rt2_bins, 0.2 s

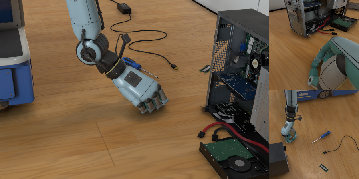R 377 624 -2, -26 48 -84, 88 47 0, 0, tips 21 43 128, 23 62 130, 8 53 78, -12 48 70, -25 49 63. Camera 1283 236 573, -83 29 -47, 32 95 3

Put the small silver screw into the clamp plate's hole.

0 128 128 131 128 128 128 255 128 128 128 128 128 128 128 128 128 128 128 128 128 128 127
